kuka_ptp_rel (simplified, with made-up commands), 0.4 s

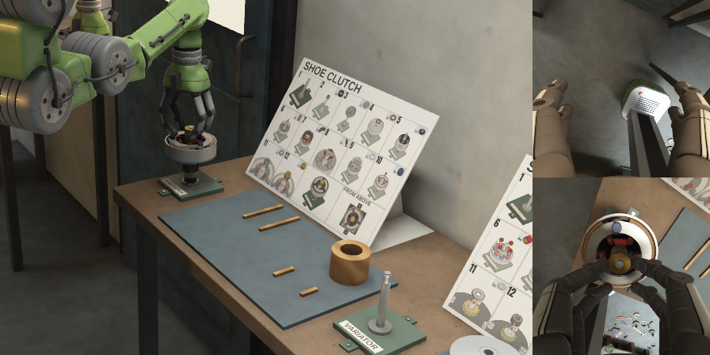R joints -30 -4 85 22 133 128 -135, 484 34 147, 0 -2 -100, 48 -88 2, 26, tips 18 -22 147, 18 20 147, -18 20 147, -18 -20 147. L joints 34 -10 74 50 64 -153 140, 442 438 168, 0 0 -100, 34 -94 0, 126, tips 18 74 147, 18 -74 147, -18 -74 147, -18 74 147. Torso joints 795. Base. Camera -272 -1279 762, 54 73 -43, 82 -57 5

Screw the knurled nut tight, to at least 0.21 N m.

R: PTP_REL {A1 0.75, A2 0.01, A3 0.14, A4 -0.28, A5 0.46, A6 -0.86, A7 -21.83}
R: GRIP(7.8)
R: SET_thumb({thumb_x 0.3, thumb_y 5.3, thumb_z -4.1})
R: SET_index({index_x 0.0, index_y -12.0, index_z -6.9})
R: SET_middle({middle_x 0.0, middle_y -11.1, middle_z -6.6})
R: SET_ring({ring_x 0.0, ring_y 11.4, ring_z -6.6})
L: PTP_REL {A1 0.01, A2 0.18, A3 -0.55, A4 0.58, A5 0.49, A6 -0.57, A7 0.48}
